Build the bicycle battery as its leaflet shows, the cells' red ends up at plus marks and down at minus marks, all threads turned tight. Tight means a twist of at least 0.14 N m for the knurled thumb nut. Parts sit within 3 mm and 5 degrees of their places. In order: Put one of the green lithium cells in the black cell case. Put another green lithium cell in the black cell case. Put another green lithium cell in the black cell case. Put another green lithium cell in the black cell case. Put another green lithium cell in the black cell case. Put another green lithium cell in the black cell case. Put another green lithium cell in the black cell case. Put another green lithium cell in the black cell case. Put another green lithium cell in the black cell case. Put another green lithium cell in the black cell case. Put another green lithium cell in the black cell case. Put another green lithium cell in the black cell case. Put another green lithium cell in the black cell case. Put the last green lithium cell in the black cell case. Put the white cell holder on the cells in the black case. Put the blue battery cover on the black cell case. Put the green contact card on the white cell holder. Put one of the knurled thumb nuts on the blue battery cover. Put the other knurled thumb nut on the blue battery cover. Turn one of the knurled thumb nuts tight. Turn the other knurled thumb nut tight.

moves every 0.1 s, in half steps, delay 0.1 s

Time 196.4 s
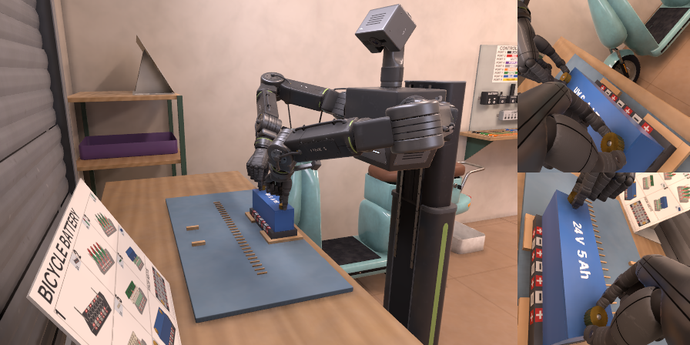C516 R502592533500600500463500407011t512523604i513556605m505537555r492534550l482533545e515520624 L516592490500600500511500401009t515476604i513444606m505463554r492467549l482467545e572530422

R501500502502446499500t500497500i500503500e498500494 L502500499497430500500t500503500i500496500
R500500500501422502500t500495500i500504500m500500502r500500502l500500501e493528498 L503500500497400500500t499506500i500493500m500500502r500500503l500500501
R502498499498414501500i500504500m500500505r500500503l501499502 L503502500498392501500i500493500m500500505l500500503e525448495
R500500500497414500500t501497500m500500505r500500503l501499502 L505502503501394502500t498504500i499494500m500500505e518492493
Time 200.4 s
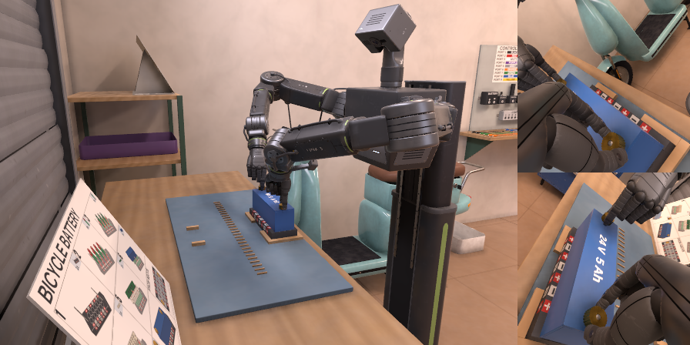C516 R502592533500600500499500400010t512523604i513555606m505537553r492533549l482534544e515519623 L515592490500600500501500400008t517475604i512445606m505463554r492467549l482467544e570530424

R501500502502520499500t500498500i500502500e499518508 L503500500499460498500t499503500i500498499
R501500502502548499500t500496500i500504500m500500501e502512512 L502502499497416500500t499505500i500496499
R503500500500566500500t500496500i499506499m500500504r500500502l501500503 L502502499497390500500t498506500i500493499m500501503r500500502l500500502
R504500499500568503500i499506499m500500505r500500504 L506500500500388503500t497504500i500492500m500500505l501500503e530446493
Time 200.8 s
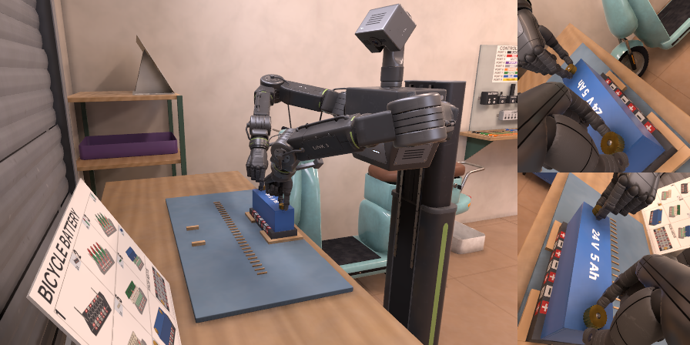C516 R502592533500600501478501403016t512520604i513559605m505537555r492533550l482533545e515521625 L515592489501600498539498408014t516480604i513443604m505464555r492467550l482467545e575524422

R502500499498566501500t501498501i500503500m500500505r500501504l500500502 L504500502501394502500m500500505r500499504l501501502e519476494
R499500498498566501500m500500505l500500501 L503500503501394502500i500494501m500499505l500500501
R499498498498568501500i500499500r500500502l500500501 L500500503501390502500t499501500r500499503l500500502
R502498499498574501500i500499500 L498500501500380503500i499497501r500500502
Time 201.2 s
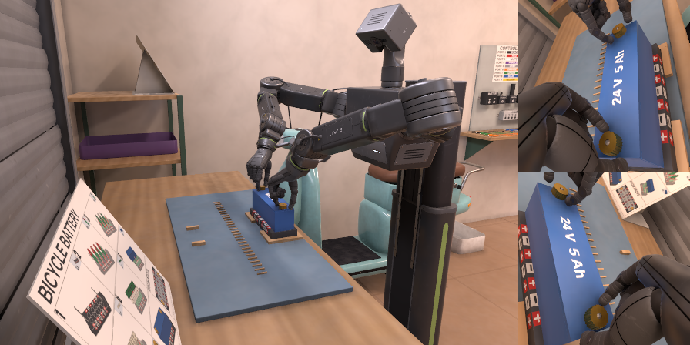C516 R502592533500600501441501419019t513518605i513562605m505537561r492534554l482533547e514524623 L516592490502600499586498449019t514482604i513437605m505463561r492466554l482468548e577522421

R503498500498578501500r500500502l500500501e478504453 L498500501500370503500m500500501e441526532
R503498500498582501500l500500501e474492438 L498500501500364503500i499499501l500500501e414490562
R503500500500582500500l500500501e475474421 L500500503497364503500i499500500e394446595
R503500500501564502500l500500501e482472432 L500500500497394503500i499501500e411434593
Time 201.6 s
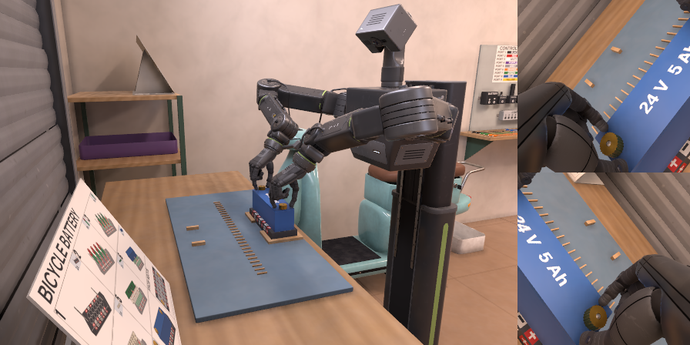C516 R502592533500600500410500456019t513518605i513561605m505537562r492534556l482533549e510523614 L516592490501600502597499525020t513483604i513436606m505463562r492466555l482468549e565522429

R501500502501536502500l500499501 L502500499496440501500
Li500501500
L504498499497494500500i500501500
Li500502500
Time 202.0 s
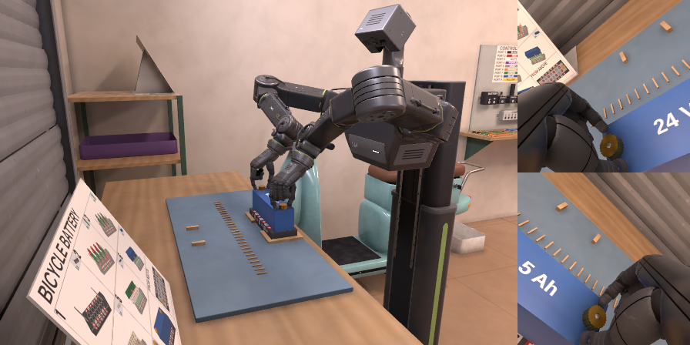C516 R502592533499600500405499470019t513518605i513561605m505537562r492534556l482533550e509521609 L516592490500600500587500550020t513483604i512437605m505463562r492466555l482468550e559516436

hold
Rt500502500 Li500502500
R501498502500502500500t500506500i500496500e500492494 Lt499496501i500506500
R500498500e501486492 L500500500500502500500e500492503
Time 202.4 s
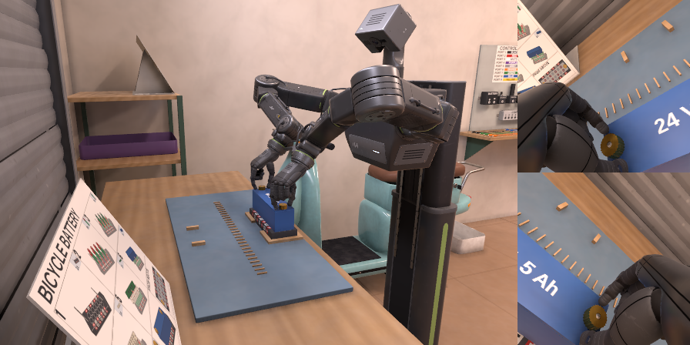C516 R502592533499600500404500470016t513520605i513561605m506537562r492534556l482533550e509521609 L516592490500600500586500550018t513482604i512440606m505463562r492466555l482468550e558516437

Rt500506500i500496500e501482492 Lt500496500i501506500e499484508
Rt500505500i500496500 L502500499500500500500t500494500i501506500
Rt500501499i500496500e503486495 Li501506500e498478510
Rt500500499i500495500 L503500500500500500500t500495500i500503500
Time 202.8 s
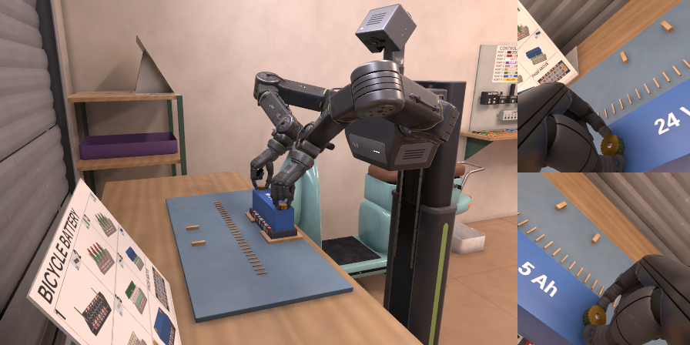C516 R502592533499600500404500471010t513524605i513556605m506537562r492534556l482533550e509518608 L515592490500600500587500550010t512477605i513446606m505463562r492466555l482468550e558513438

Ri500495500 Lt501494498i501507498e498478513
Rt500503499i500498499 Lt501487496i502514495m500500498r500500498l500499499
R503500500500498500500t501511497i502492497m500500499r500500498 L503500500499526498500t502481493i503521492m500500497l501500498e514488491
Rt501518495i502486495m500500497l501500498 L503500500500564497500r500500497l501499498
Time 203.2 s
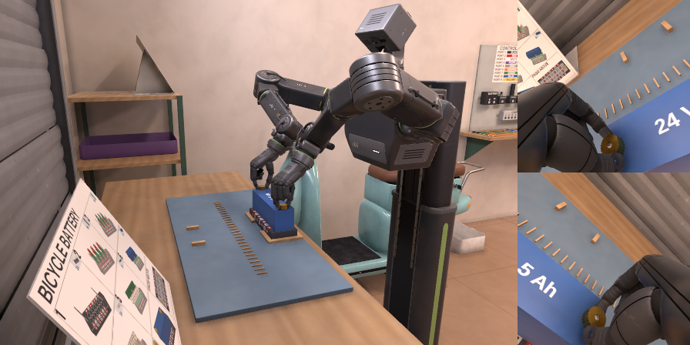C516 R502592533499600500404500471009t513524604i513553605m506537562r492534555l482533550e509517607 L515592490500600500588500547008t512476604i513447605m506463560r492466554l482467549e559510439

Rt502520494i503483494r500500497 L503500500502594499500t503480493i504520492m500500497l501499498e566524429
Rt501517495i502485495 L503500500502608499500t501482494i503518493r500500498l500500499e575536421
Rt500507498i501493498m500500501r500500499l500500501 L503500500501584502500t498493498i501508498m500500499r500500499
R500498500500498500500t500499500i501500500r500500502 L501500502501548502500t497501500i499500500m500500502r500500501l500501501
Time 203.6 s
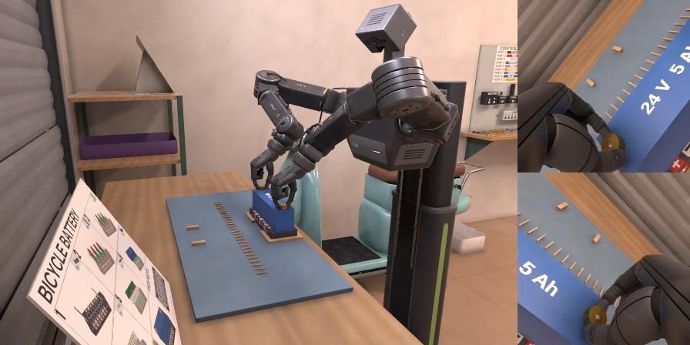C516 R502592533499600500405500470007t513525604i513553605m506537559r492534553l482532548e509517608 L515592490501600499600499492007t517475604i513448605m506463558r492466552l482467547e570514428

Rt500498500i500501500 L501500502501516502500t496502500i500499500m500500502
R501498502500496500500t501498500i500502500r500500501 L501500502500500500500t496503500i500499500
R501500502500498500500t501498500i500502500 L501500502500472500500t498502500i500498500
R501500502500500500500t500496500i500504500 L503500500500436500500t499504500i500496500
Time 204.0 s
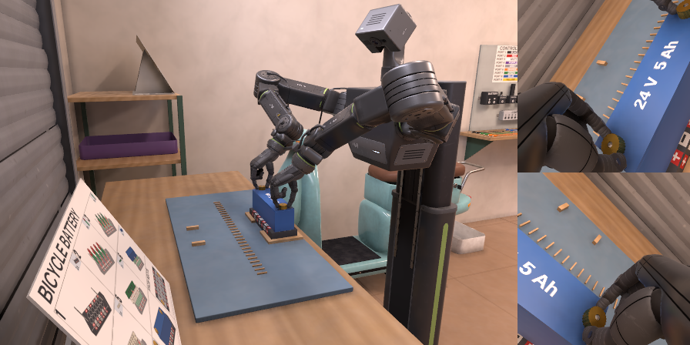C516 R502592533499600500405500469011t513522604i513555605m506537561r492534554l482533549e509517608 L515592490500600499599500489011t513478604i513446606m506463560r492466553l482468548e571515427

R501500502500502500500i500504500m500500501 L501500502500406500500t499505500i500492499m500500501r500500501l500500501e437508546
R501500502500504500500t500497500i500504500r500500501 L503500503500394500500i500492499m500500502r500500502e422478579
Rt500498500m500500501l500500501 L503500503498416501500t500502500i500493500l500500501e437464574
L501498502497452503500i500495500l500500501
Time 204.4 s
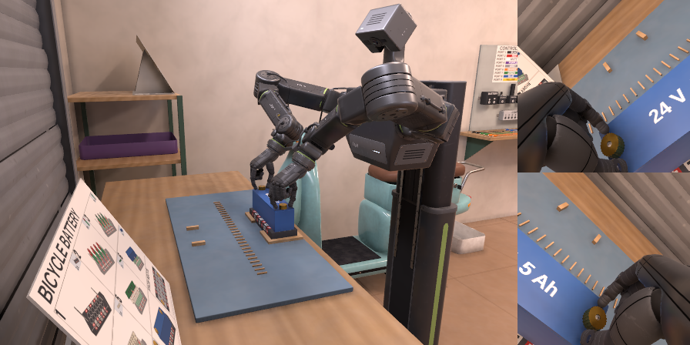C516 R502592533500600500405500470017t513519604i513560605m506537561r492534555l482532549e509517608 L516592490501600501590499543019t513483604i513438605m506463561r492467554l482468549e560513437

Rm500500501 Lm500500501r500500501l500500501
Li500501500
Li500503500
R503498500t500501500
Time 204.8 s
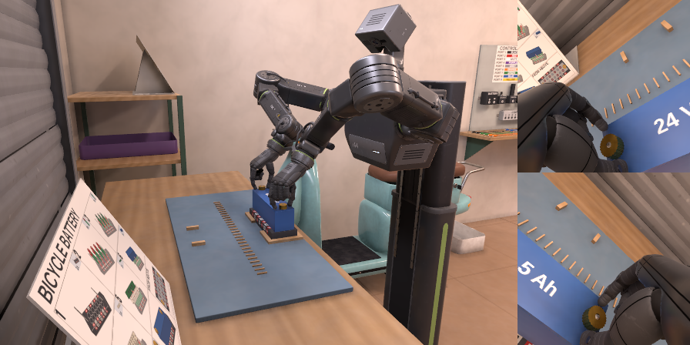C516 R502592533500600500404500470018t513518604i513561605m506537562r492534555l482532550e509517608 L516592490500600500587500550020t513483604i513437605m506463562r492467555l482468550e558511439

R501498502500504500500t500505500i500496500 Li500502500
R503498500500508500500
Rt500504500i500496500
Rt500504500i500496500
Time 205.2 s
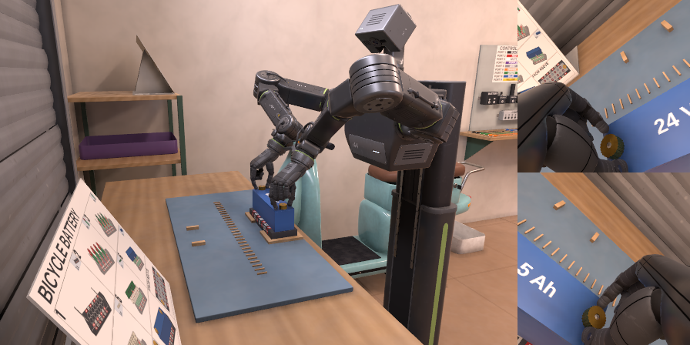C516 R502592533500600500404500474012t513523604i513557605m506537562r492534555l482532550e509517607 L515592490500600499587500550019t513483604i513439605m506463562r492467555l482468550e558511439

R503498500500498500500i500496500
Rt500501500i500496500
R501500502500496500500t500501500i500499500
R501504502t500507498i500494498m500500499r500500499l500500499
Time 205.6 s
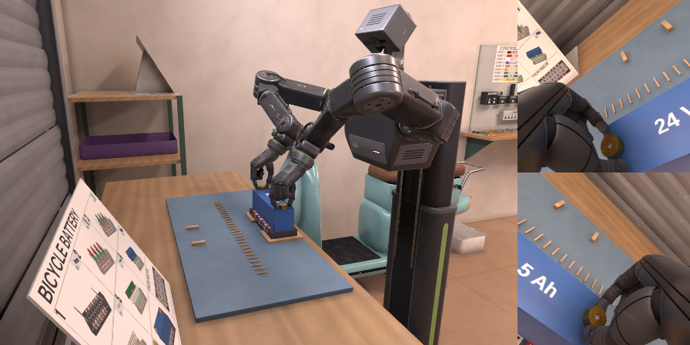C516 R502592533500600500404500472010t513524605i513555606m506537562r492534555l482532550e509517607 L515592490500600499587500550019t513483604i513439605m506463562r492467555l482468550e558511439

R501508502500496500500t501513496i502488496m500500497r500500497l501500498
R501510502t501515495i502486495
R501512502m500500497l501500498
Rm500500497r500500498l500500498
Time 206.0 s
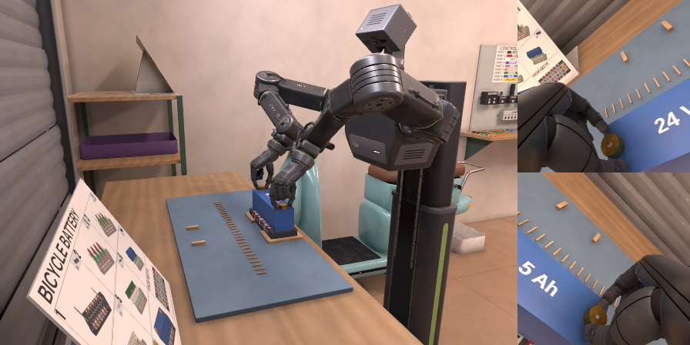C516 R502592533500600500404500471007t513525604i513553605m506537559r492534553l483532548e509518608 L516592490500600499587500550019t513483604i513439605m506463562r492467555l482468550e558511439

Rr499500498l500500498
Rm500500497r499500498l500500498
hold
Rm500500498r500501498l500501498 Lt500499500i500499500
Rm500500498r500501498 L500500500502502499500t500495500i500503500
L502498499502504499500e506488500
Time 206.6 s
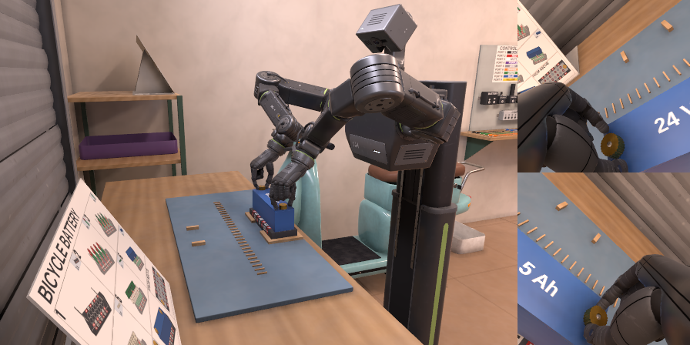C516 R502592533500600500404500471008t513525604i513553605m506537555r492534549l482533544e509518608 L516592490500600500587500550018t513481604i513439605m506463562r492467555l482468550e558511439

R501510502 L502498499502506499500t500496500e506486500
R501508502m500501499r500501499l500501499 L502498499500508500500t500496500i500503500e506488500
L500500500500508500500t500496500i500503500
L501500502500510500500t500496500i500503500
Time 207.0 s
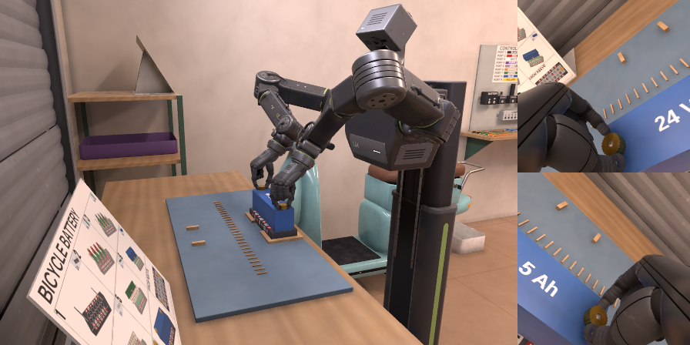C516 R502592533500600500404500471008t513525604i513553605m506538553r492535548l482534543e509518608 L516592490500600500589500546011t513477605i513443605m506463562r492467555l482468550e559509439

L501500502500508500500t500501500i500503500
Rr500501499l500501499 L500500500500508500500i500503501
L500500500500508500500t500496499i500501500
L500500500500510500500t501486497i501510497m500500498r500499499l500499499
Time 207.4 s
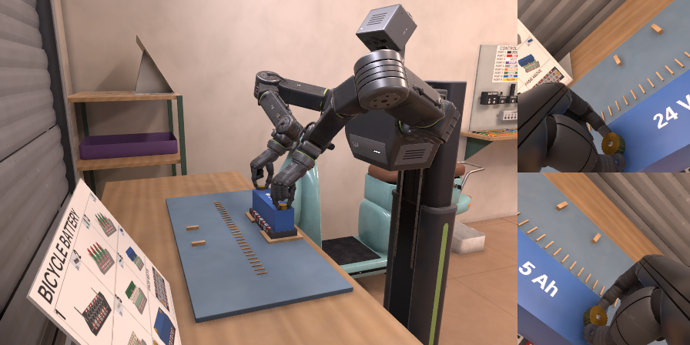C516 R502592533500600500404500471008t513525604i513553605m506538553r492536547l481535543e509518608 L516592490501600500591500541010t513477605i513445606m506463562r492467555l482468550e560510438

L501500502500510500500t502478493i503518493m500500497r500500497l501500498
L500498500500510500500t501485495i502513495l501500498
L500498500501512502500t501487496i502511496m500500497r500500498l501500498
L498498501501520502500r500500498l500500498
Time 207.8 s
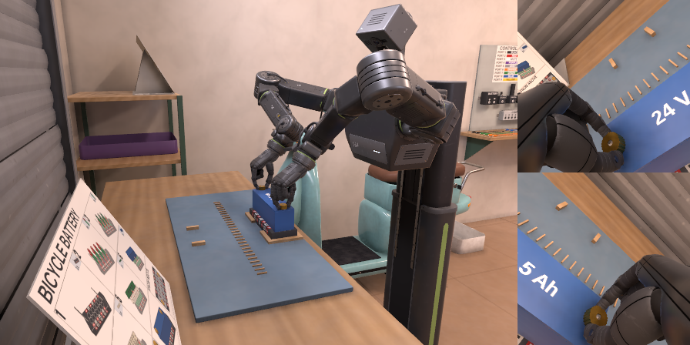C516 R502592533500600500404500471008t513525604i513553605m506538553r492536547l481535542e509518608 L516592490500600500594499535007t513475604i513446605m506463559r492466553l483467547e561510437

L498498501500526500500m500500497r500500498l500500498
L500498500500528500500r500500498l500500498
L500498500500528500500e522518471
L500500500500528500500t501483494i502514495m500500498r499500498l500499498e523530468
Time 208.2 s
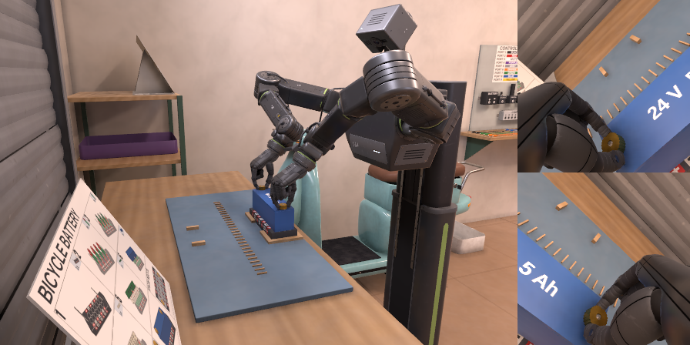C516 R502592533500600500404500471008t513525604i513553605m506538553r492536547l481535542e509518608 L516592490500600500598500520007t514475604i513446604m506463556r492466550l482467545e564511433

L500500500500528500500t500482494i502515495m500500498
L500500500500528500500t499481493i502516494m500500498r500499498
L498498501501528502500t499478492i503519493m500499498l500499499
L498498501501530502500t499475490i504522491r500499499e520512483
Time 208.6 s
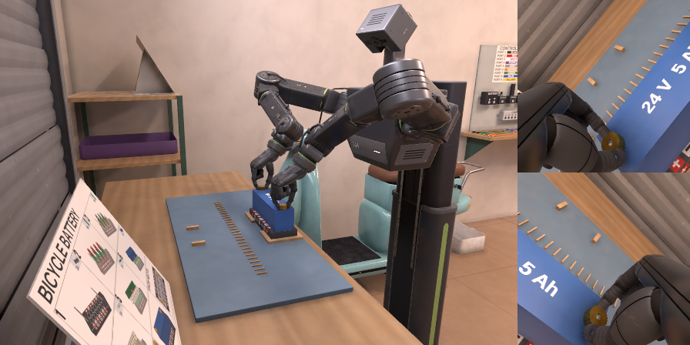C516 R502592533500600500404500471008t513525604i513553605m506538553r492536547l481535542e509518608 L516592490500600500600500503006t515474604i513447604m506463554r492466548l482466543e568514429

L498498501500530500500t500473488i505525489r500499499e522522476
L498500501500530500500t499471487i505526488
L498500501500528500500r500499499
L500498503500528500500t497471486
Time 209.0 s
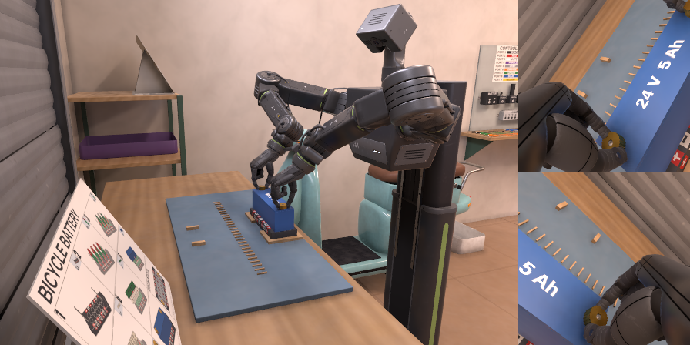C516 R502592533500600500404500471008t513525604i513553605m506538553r492536547l481535542e509518608 L515592489500600500599500486006t517474604i513447604m506462553r492465547l482465543e572517426

L500498503500524500500
L500500503502518499500
L500500503502514499500e509508489
L500500503500510500500
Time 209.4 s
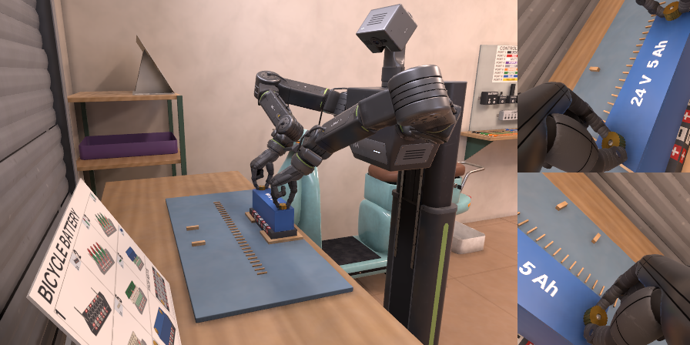C516 R502592533500600500404500471008t513525604i513553605m506538553r492536547l481535542e509518608 L516592489501600500596499474006t517473604i513447605m506462553r492464547l482465543e574517424

L500500503500510500500t495472487i505526487
L500498503500510500500e506512492
L500498503500510500500e505506496
L500500503500510500500e503504497
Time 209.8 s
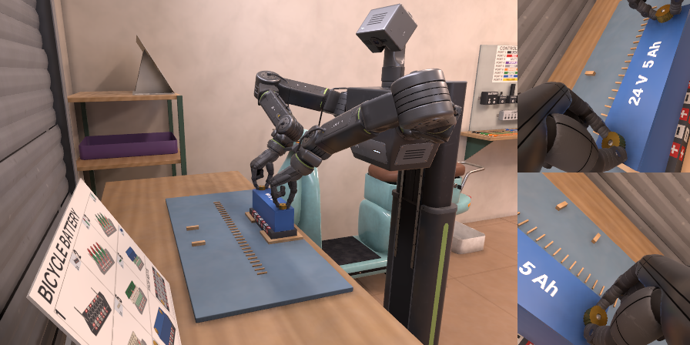C516 R502592533500600500404500471008t513525604i513553605m506538553r492536547l481535542e509518608 L515592489500600500595500468006t517473604i513447605m506462553r492464547l482465543e575519423

L500500503500510500500
L500500503500510500500
L500500503500510500500t494472486
L500498503500510500500
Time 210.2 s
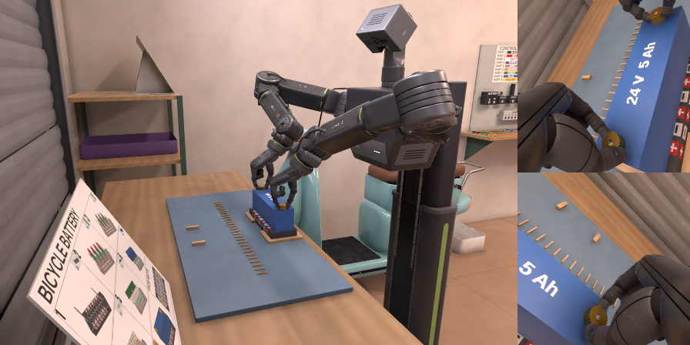C516 R502592533500600500404500471008t513525604i513553605m506538553r492536547l481535542e509518608 L515592489500600500593500463006t517473604i513447605m506462553r492464547l482465543e575518423

L500498503502516499500
L498500501502522499500e506508495
L498500501500522500500t493472487i505527487
L500500503500518500500
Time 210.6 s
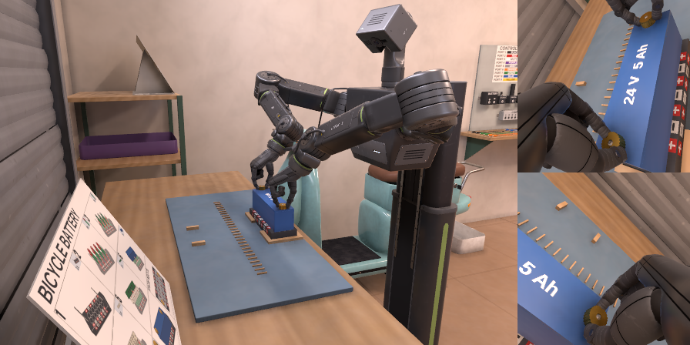C516 R502592533500600500404500471008t513525604i513553605m506538553r492536547l481535542e509518608 L515592489500600500588500453006t517473604i513447605m506462553r492464547l482465543e576519422

L500498503500514500500
Rt500514496 L500500503500510500500t492472486
L500500503500510500500
L500500503500510500500
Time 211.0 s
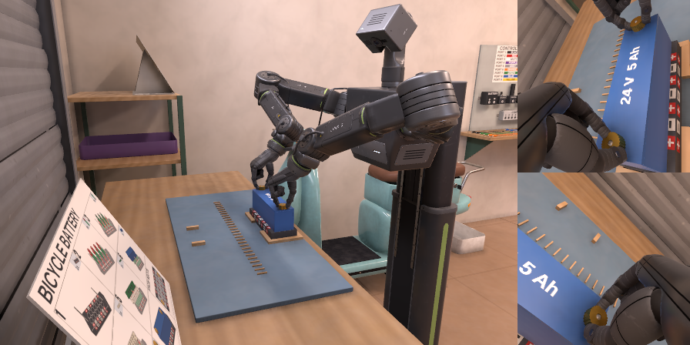C516 R502592533500600500404500471008t513525604i513553605m506538553r492536547l481535542e509518608 L515592489500600500585500447006t517473604i513447605m506462553r492464547l482465543e577519422

L500498503500510500500
L500498503500510500500e502506496
L501500502500500500500t491471486e498500501
hold
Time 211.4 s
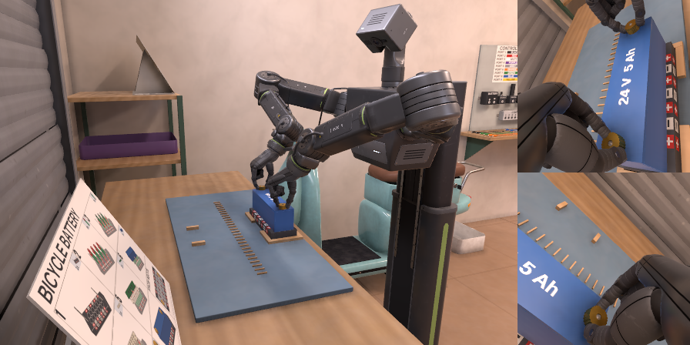C516 R502592533500600500404500471008t513525604i513553605m506538553r492536547l481535542e509518608 L515592489500600500583500444006t517473604i513447605m506462553r492464547l482465543e577519422

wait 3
Lt494473487i505527487
R501506502t500506498i501494498 Lt495487495i503514495
R501504502t500499500i500501500 L500500503t500501500i500500501
R501500502 L501500504i500499500
